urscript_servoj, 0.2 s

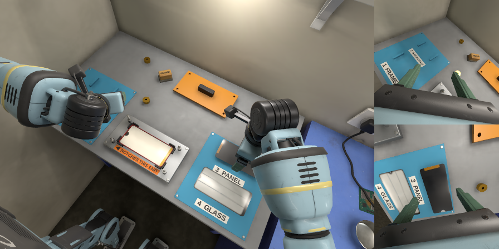R joints 44 28 -43 92 42 -99 128, 451 -217 61, -1 0 -100, 100 1 -1, 94. L joints 55 33 -86 121 5 -115 -63, 378 195 115, 55 45 -71, 64 -77 2, 77. Torso joints 500. Base. Camera 183 -156 624, 42 19 -89, 50 -87 4
servoj([0.7675, 0.4917, -0.7425, 1.6041, 0.7293, -1.7250, 2.2308]) # right
rq_move(38) # right
servoj([0.9558, 0.5750, -1.4973, 2.1175, 0.0949, -2.0099, -1.1002]) # left
rq_move(76) # left
set_torso([0.500])
set_base([0.000, 0.000, 0.0000])

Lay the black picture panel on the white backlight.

servoj([0.7661, 0.4871, -0.7455, 1.5938, 0.7245, -1.7167, 2.2281]) # right
set_base([0.000, 0.000, -0.0001])
